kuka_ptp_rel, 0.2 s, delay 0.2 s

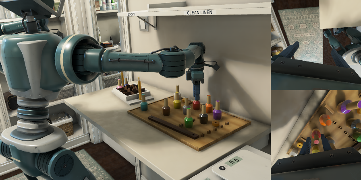R joints 77 75 -79 84 -93 89 71, 446 -497 73, -1 0 -100, -88 -47 1, 34. L joints 145 74 -119 134 -63 98 -162, 290 282 231, 0 0 -100, -64 -77 0, 110. Torso joints 405. Base. Camera -594 -876 483, 78 53 -32, 54 -84 -8

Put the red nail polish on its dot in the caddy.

R: GRIP(0.0)
